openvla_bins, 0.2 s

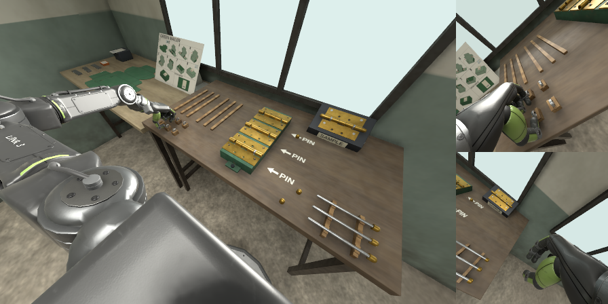R 477 105 175, 0 64 76, 60 -61 51, 22, tips 15 28 124, 23 65 125, 6 65 125, -10 40 66, -21 39 59. L -287 -128 721, 1 64 77, -60 62 -51, 15, tips 17 -26 107, 17 -69 108, 7 -44 74, -10 -40 66, -22 -39 59. Base. Head 37 50. Camera 1320, 0 -64 -77

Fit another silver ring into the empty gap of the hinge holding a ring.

128 128 128 128 128 128 59 128 128 128 128 128 128 128 128 128 128 128 128 128 128 128 128 132 134 128 128 128 29 128 126 128 128 129 128 128 128 128 128 128 128 128 128 128 128 128 128 128 128
